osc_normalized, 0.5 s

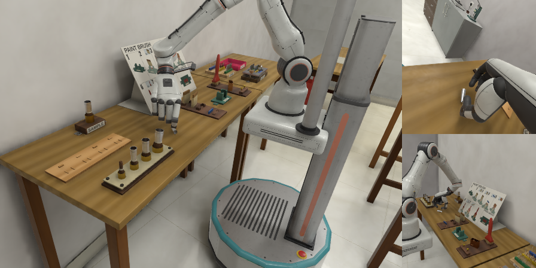R 413 355 30, -6 5 -100, -59 81 8, 17, tips 24 40 155, 24 94 157, 9 62 105, -14 57 94, -30 56 85. Base. Camera -83 1166 535, 36 -79 -49, -89 -45 8

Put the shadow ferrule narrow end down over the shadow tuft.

[-0.005, -0.003, 0.028, -0.053, -0.130, 0.551, 0.76, 0.000, 0.000, 0.000, 0.000, 0.000, 0.000, 0.000, 0.000, 0.000, 0.000, 0.000, 0.000, 0.000, 0.000, 0.000, 0.000, 0.000, 0.000]
